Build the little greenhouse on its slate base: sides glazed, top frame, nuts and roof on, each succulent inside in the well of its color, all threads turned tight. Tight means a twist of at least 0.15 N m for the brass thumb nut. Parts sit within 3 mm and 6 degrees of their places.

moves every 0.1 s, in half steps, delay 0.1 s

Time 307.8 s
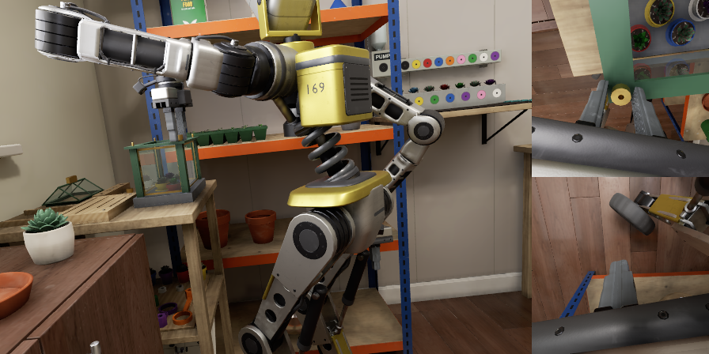C510 R578635515500599486402497480000e610524492 L444515478500600500533500594031e417461411

L500500500500392500500
L500500500500392500500
L500500500500392500500e504488497
L500500500500392502500
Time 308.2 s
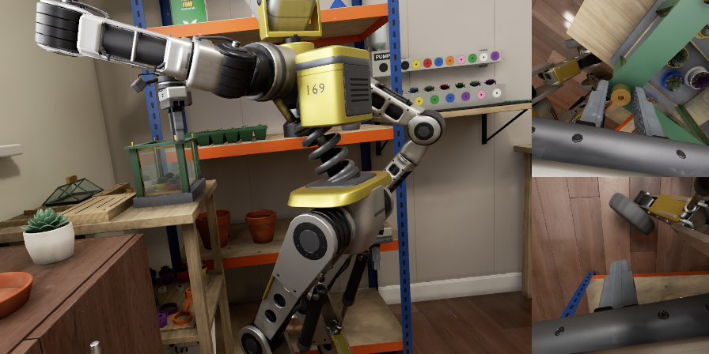C510 R578635515500599486402497480000e610524492 L444515478500600500445500584031e418459411

L500500500500392502500e506484499
L500500500500392500500
L500500500502392500500
L500500500500392500500e506484499
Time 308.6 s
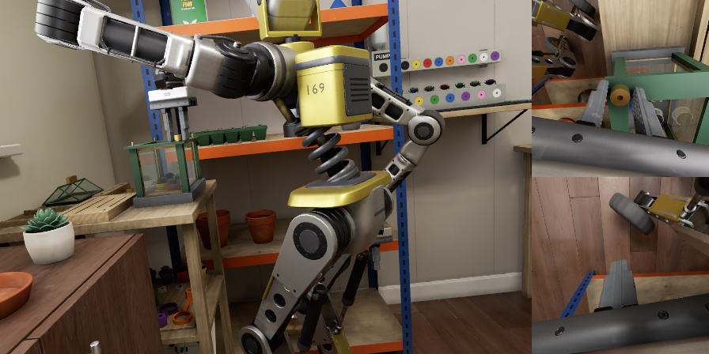C510 R578635515500599486402497480000e610524492 L444515478500600500402500518031e419455411

L500500500500392500500
L500498500500392500500
L500500500500392500500e508484500
L500500500500392500500
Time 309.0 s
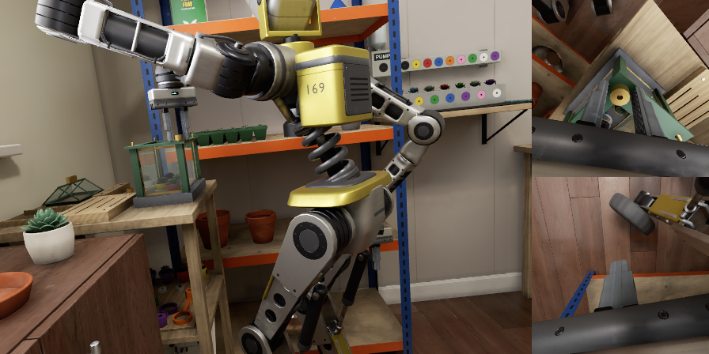C510 R578635515500599486402497480000e610524492 L444515478500600500419500441031e420453411

L500500500500392500500
L500500500500392500500e508482500
L500500500500392500500
L500498500500392500500
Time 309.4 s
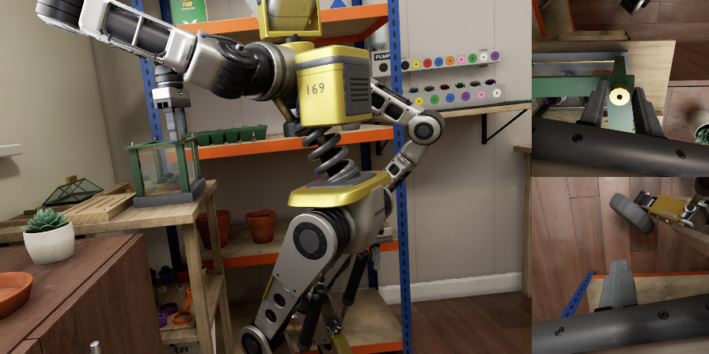C510 R578635515500599486402497480000e610524492 L444515478500600500488500401031e422449410

L500500500500392500500e511480502
L500500500500392500500
L502500500498400500500
L500500500500438500500
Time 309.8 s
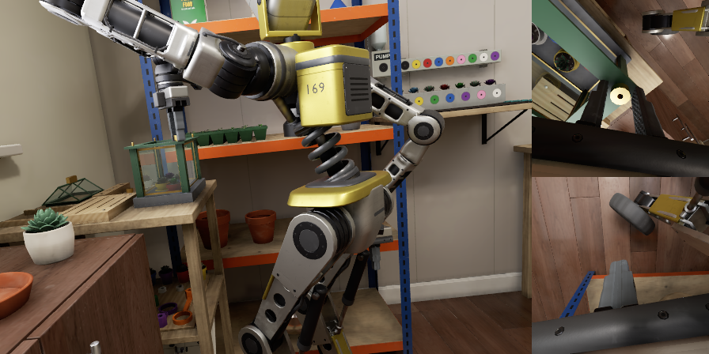C510 R578635515500599486402497480000e610524492 L444515478500600500563500422031e424445410

L498500500500478500500
hold
hold
L502500500500546500485
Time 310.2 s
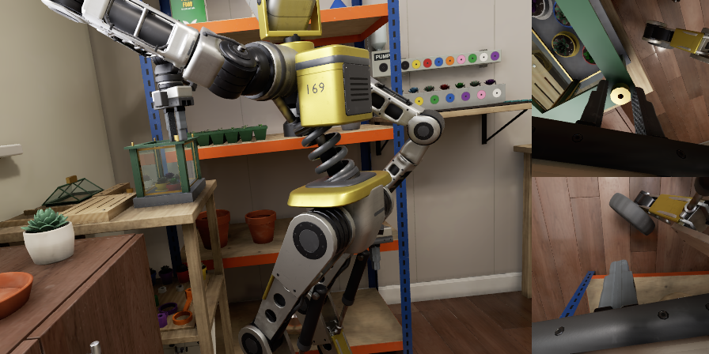C510 R578635515500599486402497480000e610524492 L444515478500600500576500435031e425444411

L502500500500590500500e494512501
L500500500500606500500
L500500500500608500500
L500500500500608500493e490518500
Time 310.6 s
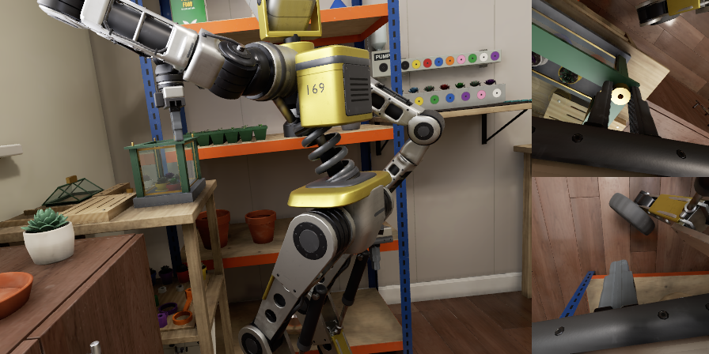C510 R578635515500599486402497480000e610524492 L444515478500600500523500403021e423446411

L500500500500608500504
L500500500500608500500
L500500500500608500500e494514499
L500502500500608500500
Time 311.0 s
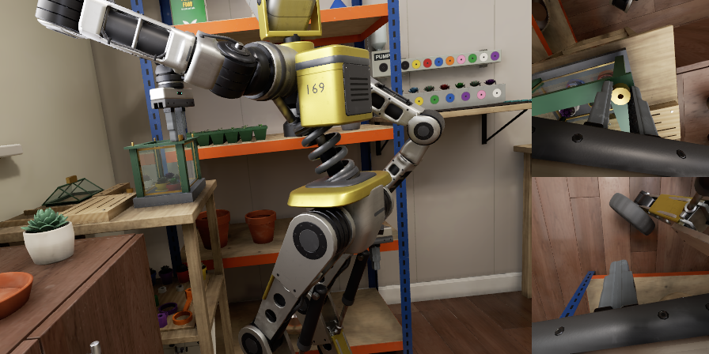C510 R578635515500599486402497480000e610524492 L444515478500600500454500411021e421451411

L500502500500608500500
L500502498500608500500e496512501
L500502498500608500500
L500502500498608500500
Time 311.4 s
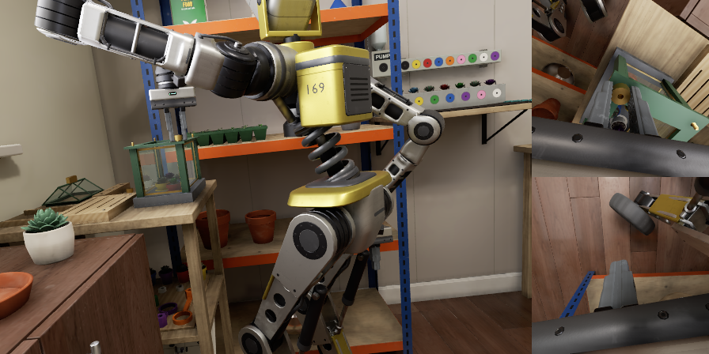C510 R578635515500599486402497480000e610524492 L444515478500600500404500472021e420453411

L500502500498608500500
L500502500498608500500e494512501
L500502498500608500500
L500502500500608500500e496510499
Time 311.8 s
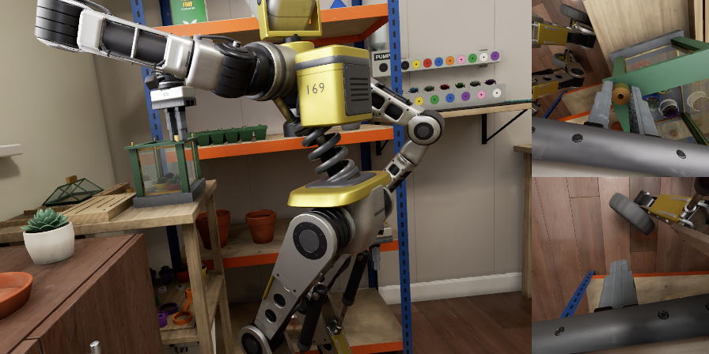C510 R578635515500599486402497480000e610524492 L444515478499600500419499559021e419457411

L500502500500608500500
L500502500498608500500
L500502500498608498500e496510501
L500502500500608498500
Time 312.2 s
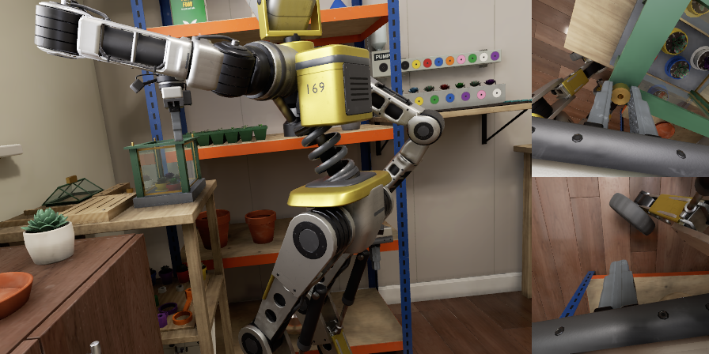C510 R578635515500599486402497480000e610524492 L444515478499600500487500599021e418459411

L500502498500608500500
L500502500500608500500e496510503
L500502500498608500500
L500502500498608500500
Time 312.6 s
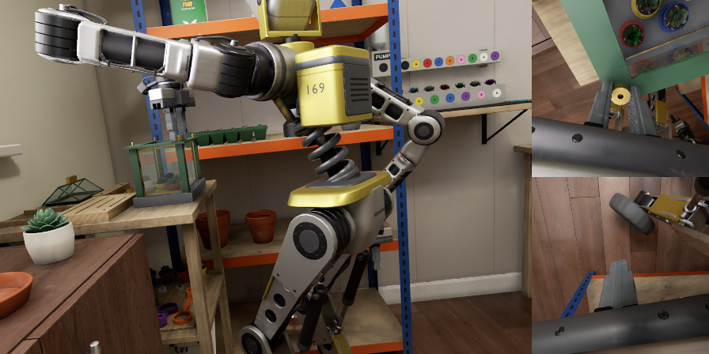C510 R578635515500599486402497480000e610524492 L444515478500600500563500578021e417462411

L500502500500608500500e498508500
L500502500500608500500
L500502500500602500500
L500502500500564500500
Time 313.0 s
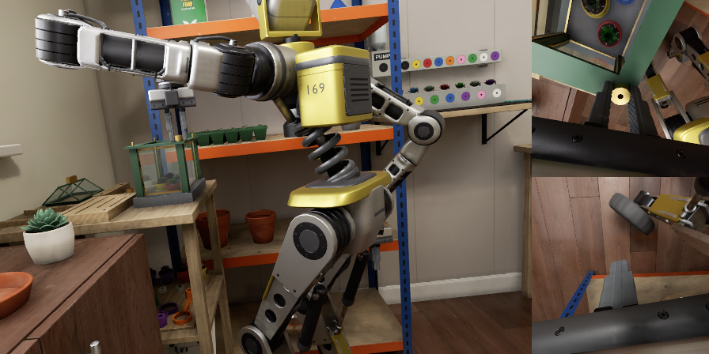C510 R578635515500599486402497480000e610524492 L444515478500600500598500518021e416464412

L500502500500522500500
hold
hold
L500502500500454500510e502492500
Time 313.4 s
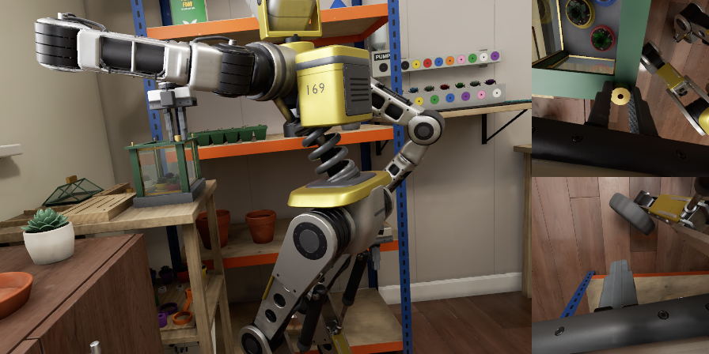C510 R578635515500599486402497480000e610524492 L444515478500600500599500490021e416465412

L500502500500410500500
L500502500500392500500
L500500500500392500500e504486497
L500500500500392500500
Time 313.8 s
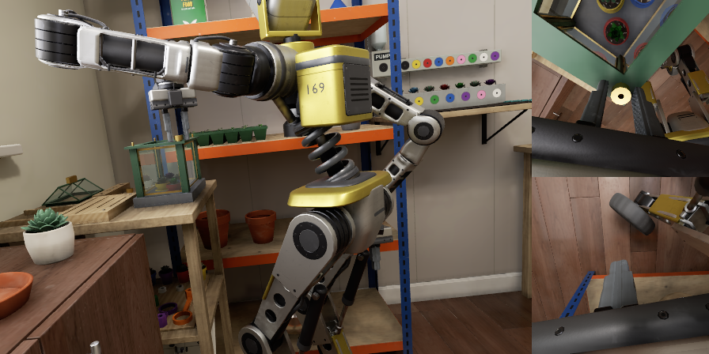C510 R578635515500599486402497480000e610524492 L444516478500600500591500541031e416464412

L500500502500392500500
L500500500500392500500e504488497
L498500500500392500500
L500500500500392500500
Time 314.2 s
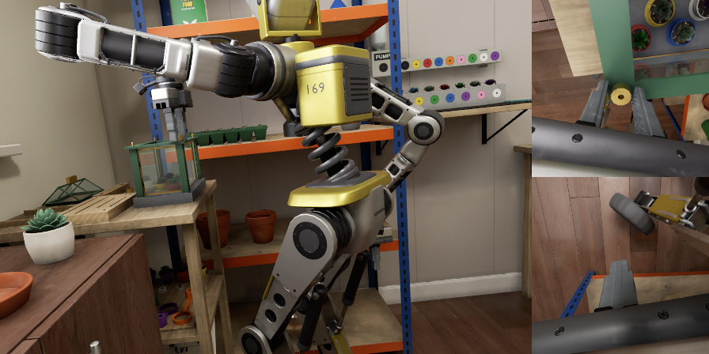C510 R578635515500599486402497480000e610524492 L444516478500600500523500597031e417461412

L500500500500392500500e506486497
L500500500500392500500
L500500500500392502500
L500500500500392502500e504486499
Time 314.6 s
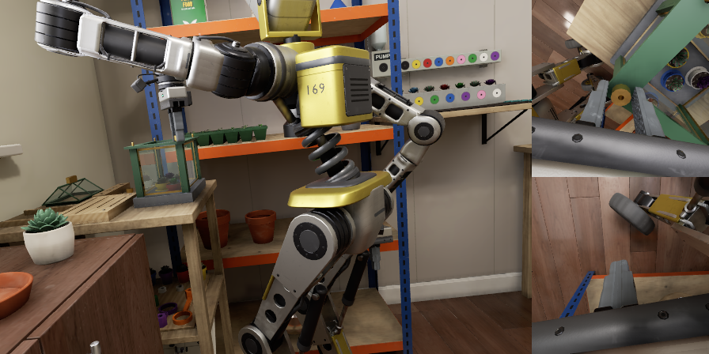C510 R578635515500599486402497480000e610524492 L444516478500600500445500584031e418458411

L500500500500392500500
L500500500500392500500e506484497
L500500500500392500500
L500500500500392502500
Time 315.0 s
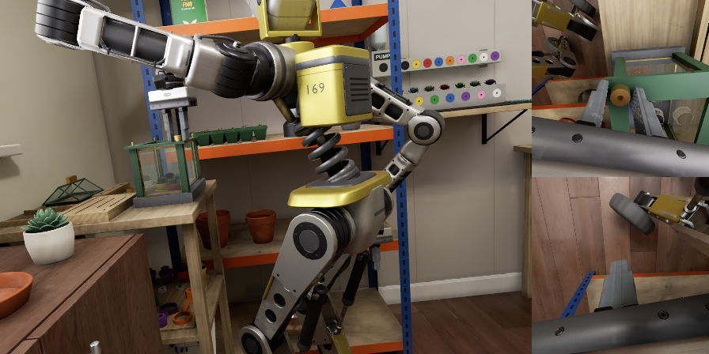C510 R578635515500599486402497480000e610524492 L444515478500600500402500518031e419455411

L500500500500392502500e506484499
L500500500500392500500
L500500500500392500500
L500500500500392500500e508484498
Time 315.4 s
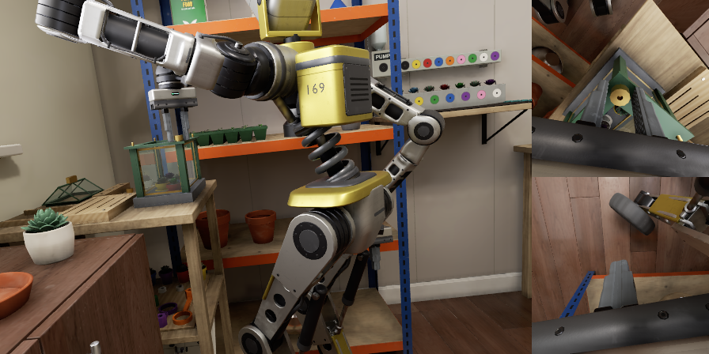C510 R578635515500599486402497480000e610524492 L444516478500600499419500441031e420452411

L500500500500394500500
L500500500500394500500
L500500500500392502500e508480500
L500500500500392502500
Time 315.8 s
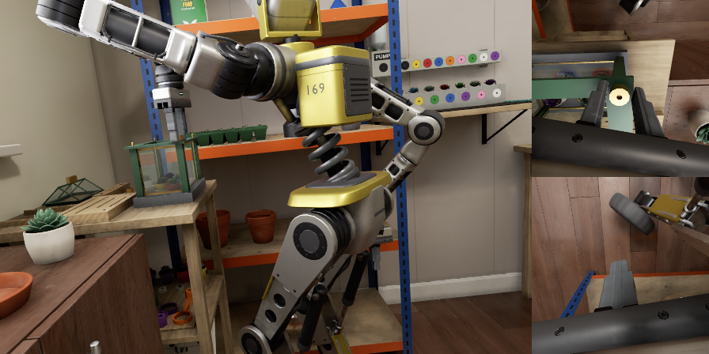C510 R578635515500599486402497480000e610524492 L444516478500600499486499401031e422450411

L500500500500392500500
L500500500500392500500e512478500
L500500500500400500500
L500500500500438500500
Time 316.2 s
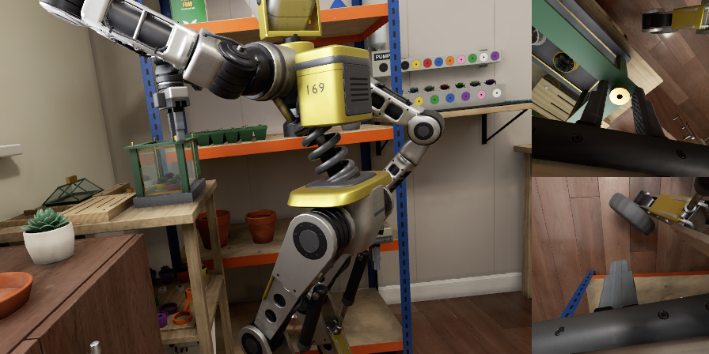C510 R577635515500599486402497480000e610524492 L444515478500600499562500422031e424445411

L500500500500478500500
L500500500500496500500
hold
L500500500500508500469
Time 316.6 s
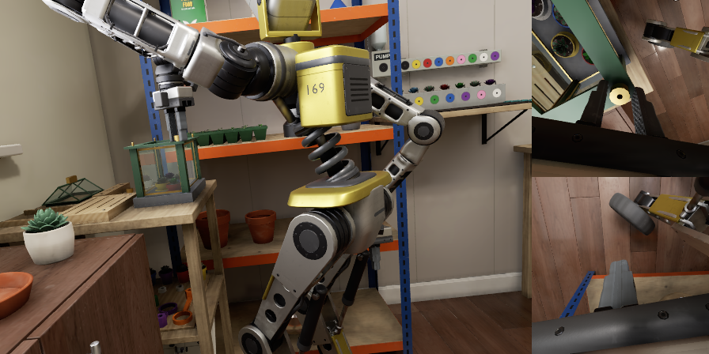C510 R578635515500599486402497480000e610524492 L444515478500600499576500435031e425444411

L500500500500544500500
L500500500500584500500
L500500500500602500500
L500500500500606500500e492514500
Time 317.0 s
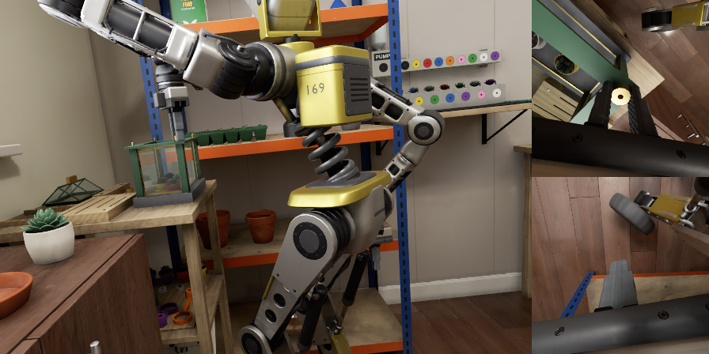C510 R578635515500599486402497480000e610524492 L444515478500600500542500409020e424446411

L500500500500606498500
L500500500500606498500
L500500500500606500500e494516499
L502500500500606500500
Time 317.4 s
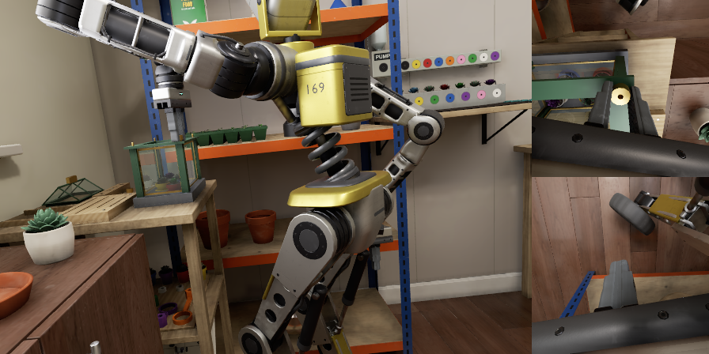C510 R578635515500599486402497480000e610524492 L444516478500600500465500406020e422450411

L500500500500604500500
L500500498500604498500e496512499
L500500498498606500500
L500500500498606500500
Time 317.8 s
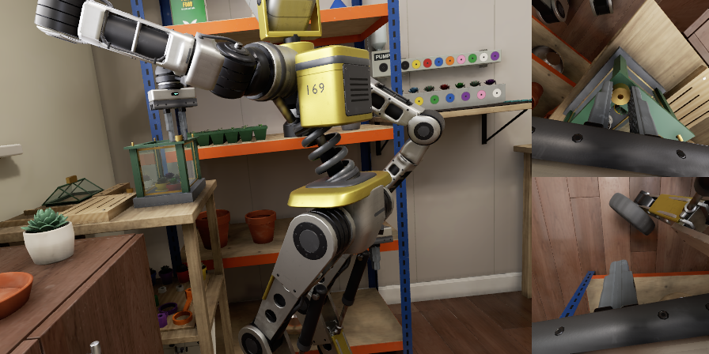C510 R578635515500599486402497480000e610524492 L444516478500600500409500459020e420453410

L500500500498606500500
L500502498500606500500e496510501
L500502498500606500500
L500502498498606500500
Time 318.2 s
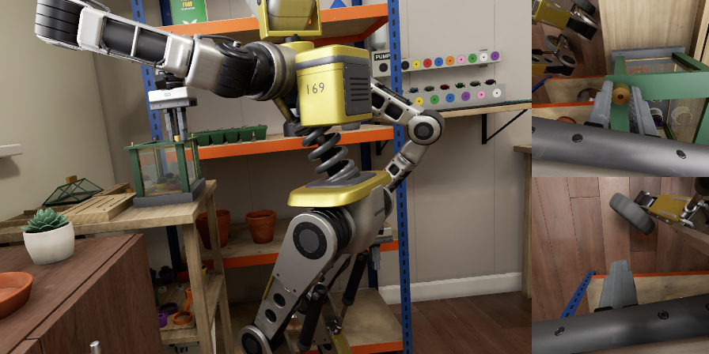C510 R578635515500599486402497480000e610524492 L444516478500600500404500527020e419456411

L500502498498606500500
L500502498500606500500e498510500
L500502498500606500500
L500502500500608500500
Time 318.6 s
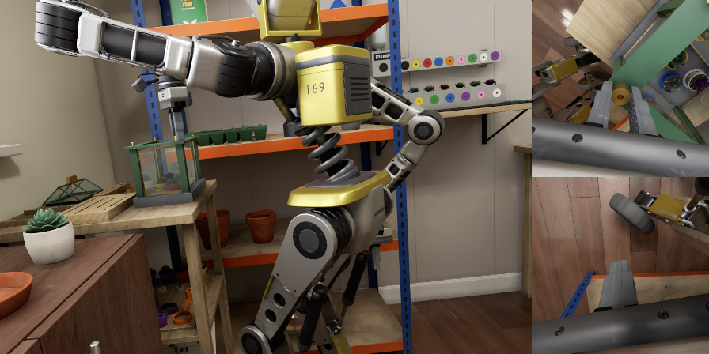C510 R578635515500599486402497480000e610524492 L444516478500600500460499591021e418458411

L500502500498608500500e496508503
L500502500498600500500
L500502500500564500500
hold
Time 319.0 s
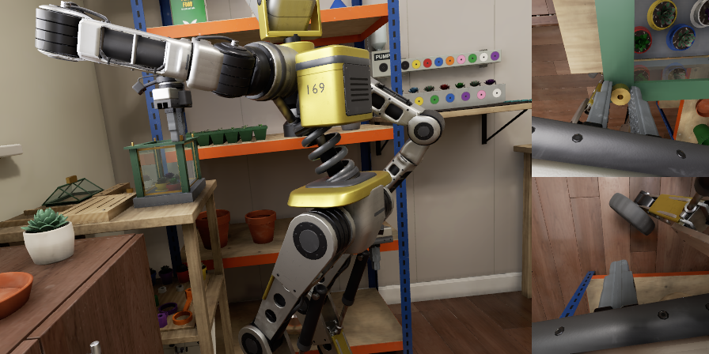C510 R578635515500599486402497480000e610524492 L444516478500600500526500597022e417460411

hold
hold
L500502498500546500500
L500502498500584500500
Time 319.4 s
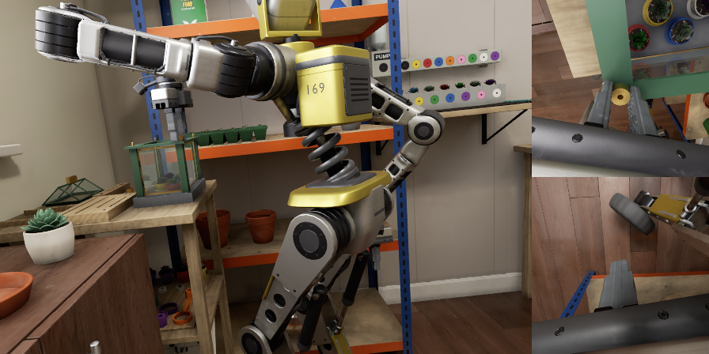C510 R578635515500599486402497480000e610524492 L444516478500600500539500592021e417461411

L500502500500564500500
L500502500500526500500
hold
hold
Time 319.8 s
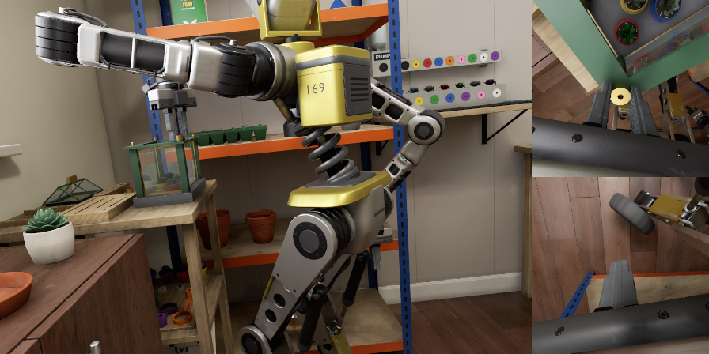C510 R578635515500599486402497480000e610524492 L445516478500600500570500571022e417463411

L500502500500500500510
hold
hold
hold
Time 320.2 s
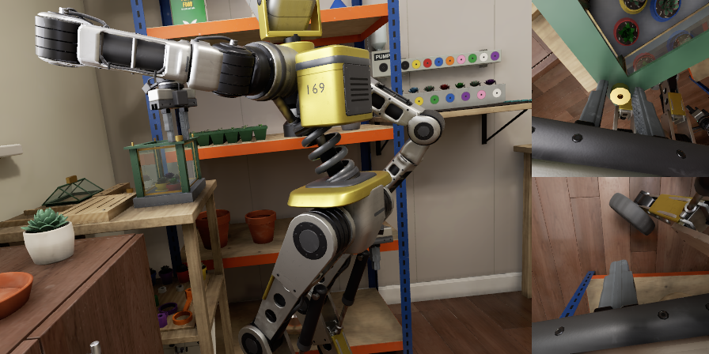C510 R578635515500599486402497480000e610524492 L445516478500600500570500571032e416463412

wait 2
L498476500e506482497
L498452500
L502448500
L502462500
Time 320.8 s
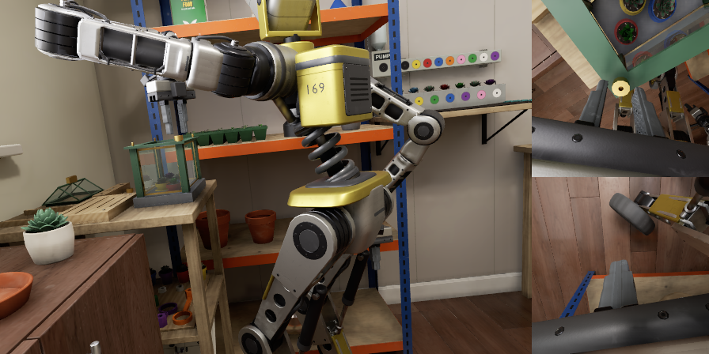C510 R578635515500599486402497480000e610524492 L444509478500600500570500571032e417460411

L500480500
hold
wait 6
B499500495
B497500482
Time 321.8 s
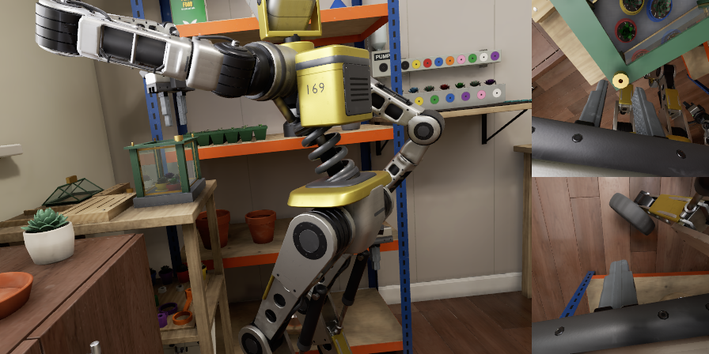C510 R578635515500599486402497480000e610524492 L445505478500600500570500571032e418458411

L500500500 B494500464
B491500449
L500500502 B489501441
R502500498 B489501441
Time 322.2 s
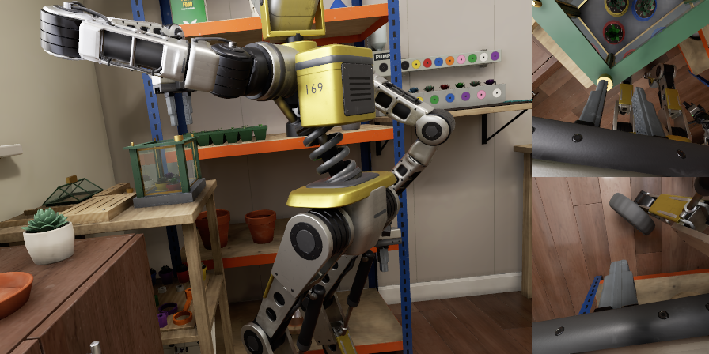C510 R584635509498599486401497489000e614524483 L448505485500600500577500564032e415458421

B491501448
R500500500 B494500461
B497500479
L498500498
